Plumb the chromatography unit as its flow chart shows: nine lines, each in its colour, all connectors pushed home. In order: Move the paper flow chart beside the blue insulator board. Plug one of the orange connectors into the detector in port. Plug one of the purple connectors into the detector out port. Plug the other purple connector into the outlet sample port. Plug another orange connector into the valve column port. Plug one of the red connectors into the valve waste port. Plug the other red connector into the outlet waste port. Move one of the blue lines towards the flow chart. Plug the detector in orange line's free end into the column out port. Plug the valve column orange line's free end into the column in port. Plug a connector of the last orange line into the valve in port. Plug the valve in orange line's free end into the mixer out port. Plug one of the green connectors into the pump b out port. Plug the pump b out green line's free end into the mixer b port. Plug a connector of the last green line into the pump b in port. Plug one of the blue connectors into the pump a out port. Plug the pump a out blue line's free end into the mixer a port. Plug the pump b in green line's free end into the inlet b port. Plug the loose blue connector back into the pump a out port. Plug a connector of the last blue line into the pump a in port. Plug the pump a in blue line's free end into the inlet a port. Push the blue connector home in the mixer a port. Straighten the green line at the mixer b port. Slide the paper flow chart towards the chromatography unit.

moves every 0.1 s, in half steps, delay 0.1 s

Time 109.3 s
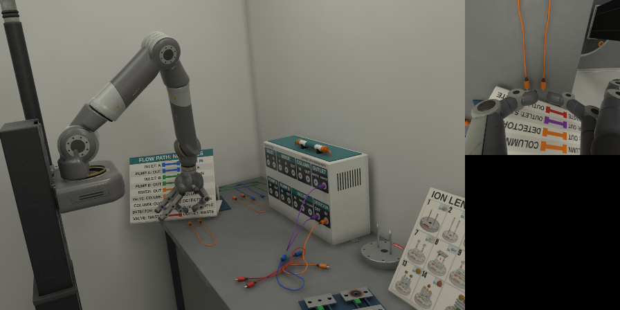C514 R439655655488598514407494464013t500480657i530622659m500517660r470625657e443496603

R491520502500498502500
R498512500
hold
R500502500
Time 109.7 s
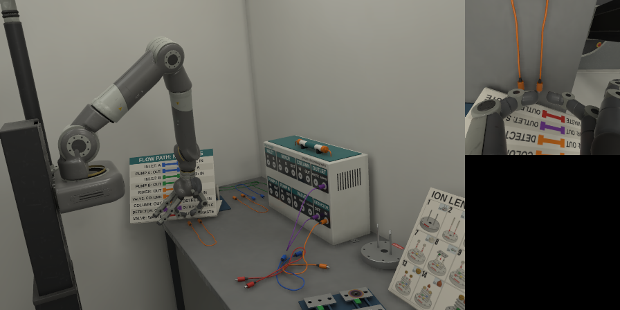C514 R438659655487598513408493462013t500480657i530622659m500517660r470625657e445500607

hold
hold
R501506496
R503512493500502500500
R504522491500504500500
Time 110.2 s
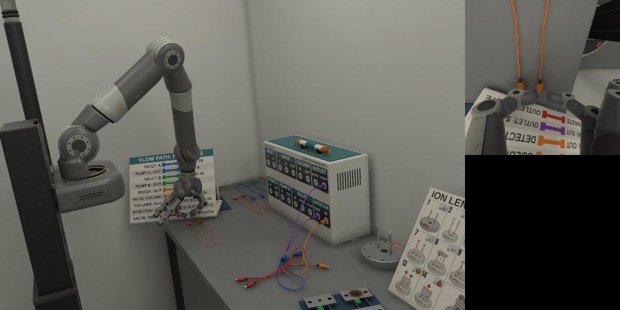C514 R438660655487598513408493462013t500480657i530622659m500517660r470625657e445500608

R504530491500504500500
R501532494
R500530498
R500524500
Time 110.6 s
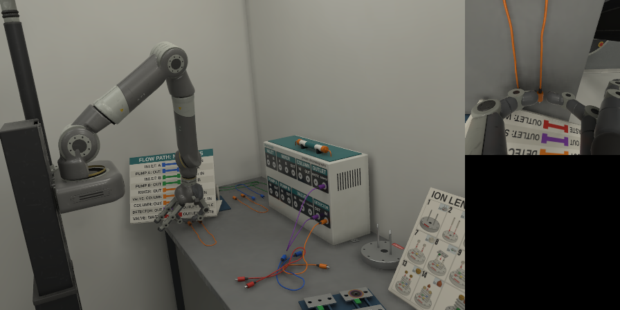C514 R438666653487598514407493464013t500480657i530622659m500517660r470625657e447505611

R500516498
R500508500t500500501
hold
R500502502500500500500
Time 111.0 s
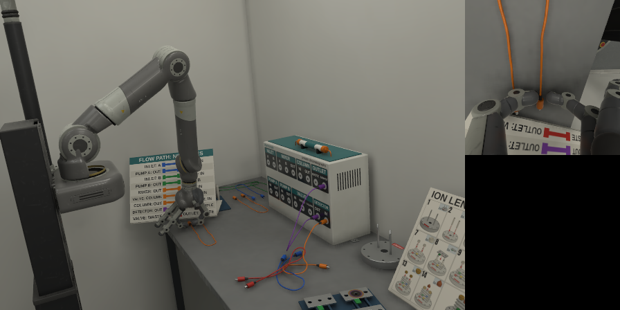C514 R438669653487598514407493464013t500481657i530622659m500517660r470625657e448507613

Rt500504501i500502498m500496500
Rm500495500
Rt500504501m500495500
Rt500504500m500495500
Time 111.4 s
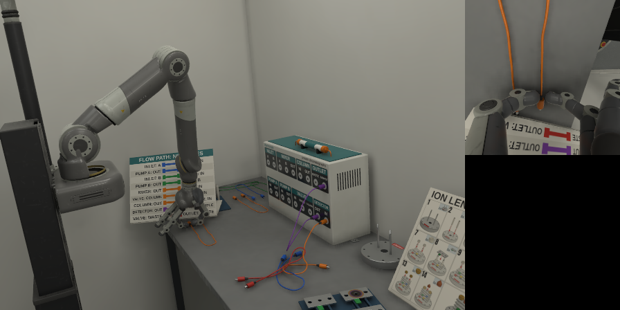C514 R438669653488598514407493465007t500484658i530622660m500514660r470625657e448507614

Rm500495500
Rt500503500m500495500
Rt500500499m500497498
Rt500502499i500501499m500494497r500497502
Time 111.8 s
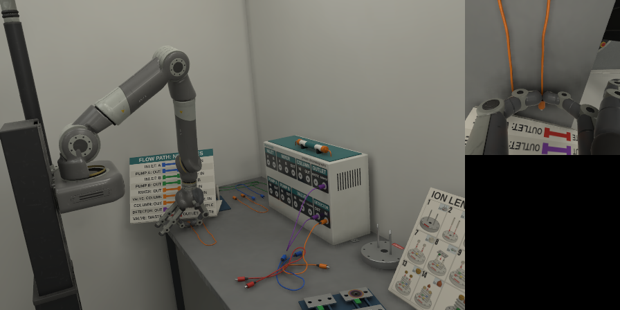C514 R438669653487598514407493464000t500487658i530621660m500510661r470625657e448507614

Rt500503498i500499501r500495504
Rt500503499i500498502r500494505
Rr500493506
Ri500498501r500493505
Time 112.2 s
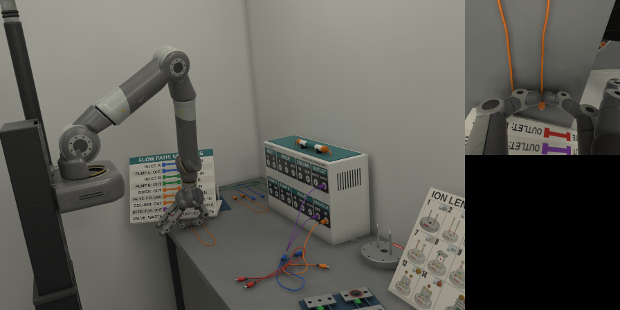C514 R438669653487598514407493464000t500487657i530620662m500509660r470620661e448507614

hold
hold
Ri500495503r500499501
R500496498
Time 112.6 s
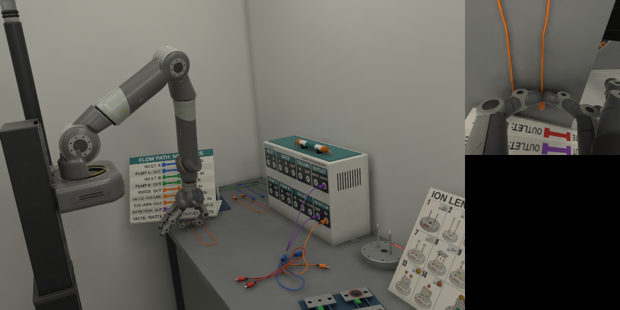C514 R438669653487598514407493464000t500487657i530617663m500509660r470613666e448507614

R500486498
R505472497500504500500i500498502r500498501
R513454494500508498500i500496503r500496502
R531444488501514496500i500494504r500494503
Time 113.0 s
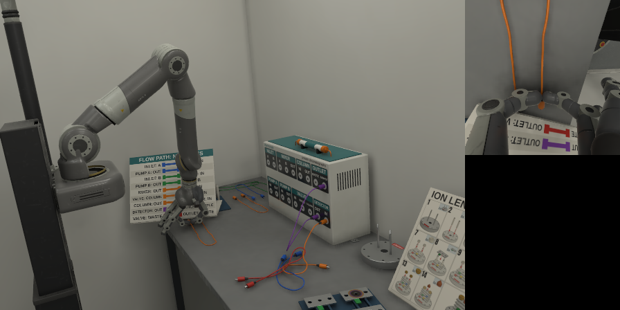C514 R439666653488598514406493466000t500487658i530613666m500509660r470612667e447505611

R559440477500526492500i500493505r500493504
R584446467498538489500i500494503
R601458460498544487500i500497501r500498501
R608468456496546487500i500501499r500501500
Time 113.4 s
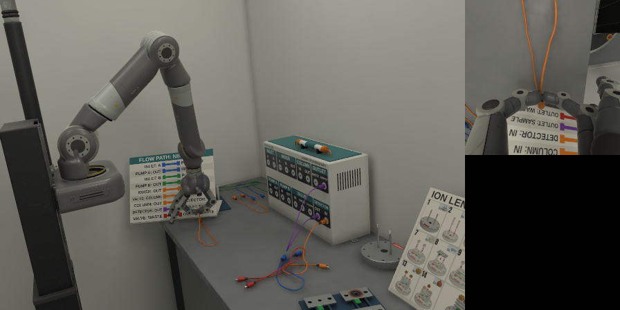C514 R451654648496599515401499484000t500487658i530606671m500509660r470605671e442494602

R611472452496544487500i500504498r500503498
R611474452494542487500i500505498r500504498
R611476452494542489500i500504498r500504498e489494514
R611480454492544488500i500503498r500504498e493502525
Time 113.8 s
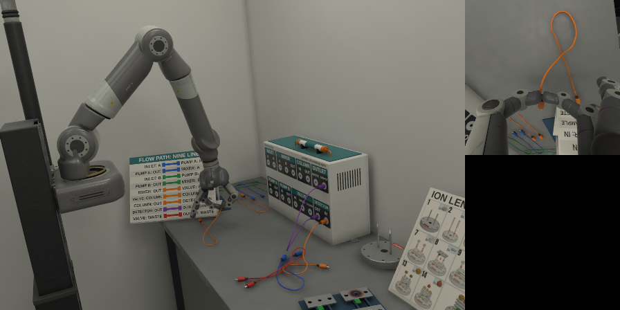C514 R476647638510599511402508518000t500487658i530608669m500509660r470607670e439490598

R614486457490548488500
R616496459486554487500
R617504466484560487500
R616512467484560487500
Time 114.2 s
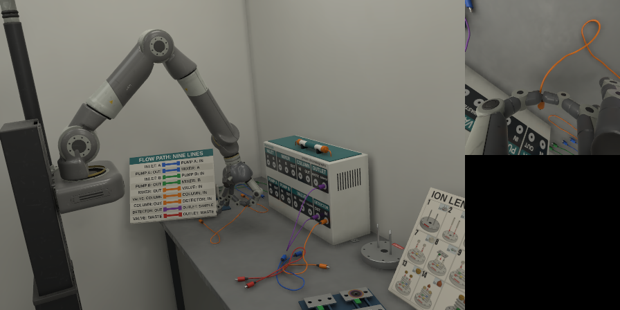C514 R502644627520598498417518552000t500487658i530611668m500509660r470611668e440493605

R615518461483556491500
R609522454485548493500i500501499r500501499
R593524449489536494500
R575524451493522497500
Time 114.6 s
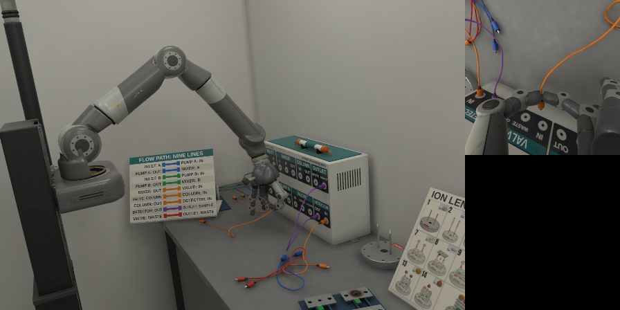C514 R527647618521595479447530579000t500487658i530611667m500509660r470611668e448508616

R555520456494512497500
R539514465
R523510476498502498500i500499501
R511506486i500497502r500497502
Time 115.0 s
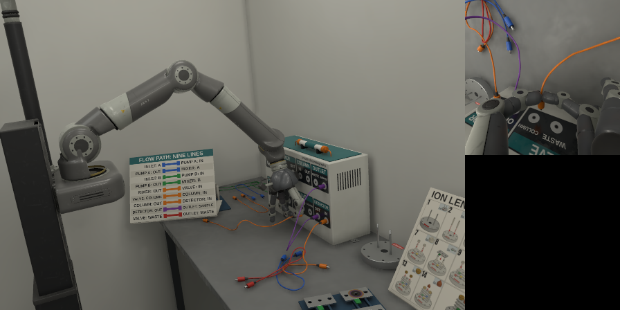C514 R540651608520594472457534584000t500487658i530612667m500509660r470612667e455519614

Ri500494504r500494504
Ri500493504r500493504
Ri500494504r500494504
hold
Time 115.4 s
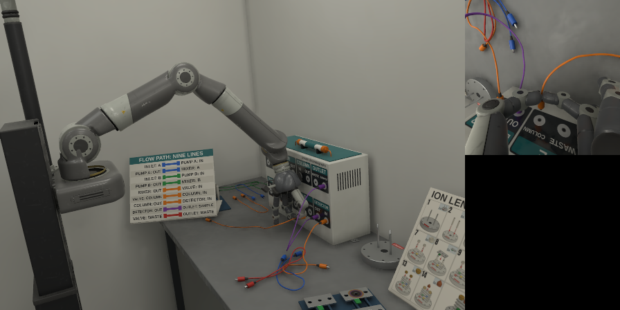C514 R542652606520594472458534584000t500487658i530607670m500509660r470607670e456521613

hold
R502496502503498496500i500498501r500498501
R502494502503496494500
R500492500504496491500
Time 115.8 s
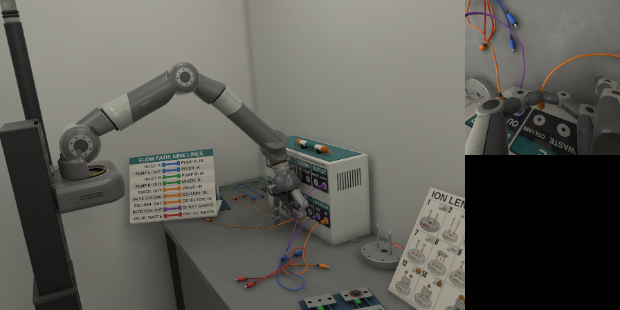C514 R542652607521594473457534584000t500487658i530603672m500509660r470603672e455520613

R498492502506496489500
R500492502506496491500
R500496502503496494500
hold
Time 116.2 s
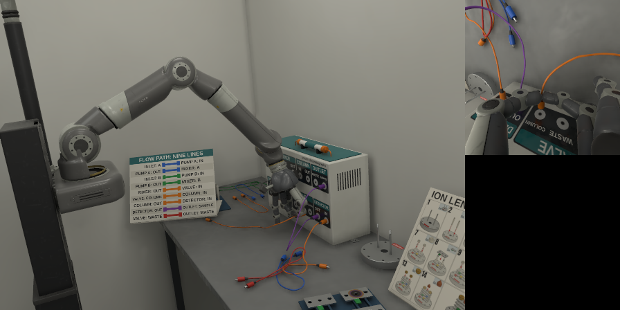C514 R542650607528593477457534584000t500487658i530602673m500509660r470602673e453516613

hold
hold
R504496501
R509492504
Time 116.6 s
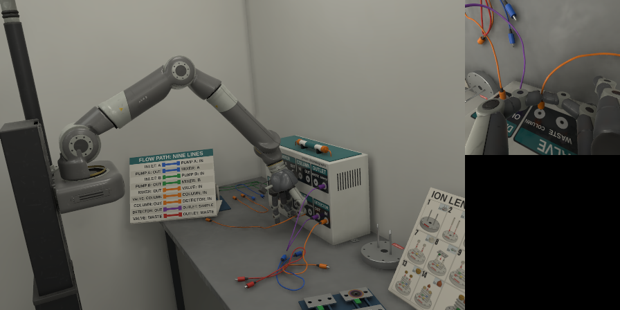C514 R542650607530593478457534584000t500487658i530602673m500509660r470602673e453515613

R511496506
R509500504
R508504502
R508504502
